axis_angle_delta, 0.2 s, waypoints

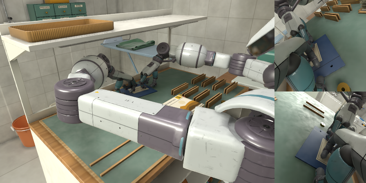R 874 -85 11, 0 11 -99, -2 99 11, 16, tips 24 32 134, 26 83 135, 9 54 93. L 872 64 11, 1 -12 -99, -1 99 -12, 15, tips 24 -33 134, 26 -82 135, 9 -54 93. Base. Camera -28 573 519, 76 -49 -43, -55 -84 -2

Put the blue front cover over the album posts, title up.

right position: 0.0 0.2 0.3; rotation: 0.53 0.04 0.85 0.2; gripper: 0.1; thumb: 0.0 0.5 -0.1; index: -0.1 0.0 0.0; middle: 0.0 0.0 0.0
left position: -0.1 -0.2 0.2; rotation: -0.51 0.46 -0.72 0.2; gripper: 1.2; thumb: 0.0 -0.3 -0.1; index: 0.0 -0.1 0.0; middle: 0.0 0.0 0.0
